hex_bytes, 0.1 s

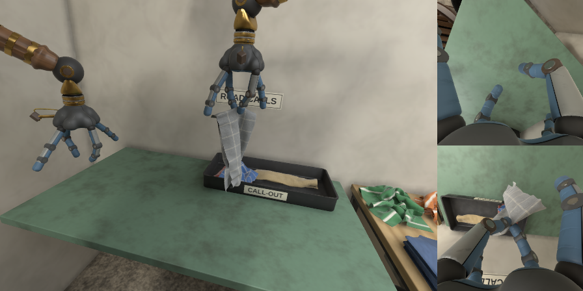R 69 132 674, 0 100 0, -61 0 79, 0, tips 0 -9 180, 115 0 177, 1 10 180, -116 0 177. L -457 337 703, 0 100 0, -93 0 36, 55, tips 0 37 179, 146 0 157, 0 -37 179, -146 0 157. Base. Camera 485, 2 36 93, 100 -6 0

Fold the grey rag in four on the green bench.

8BD8538047F280D77AFFF800800800800800800800800800800800800800800800800800800B84800800800800800800800800800800800800800800800
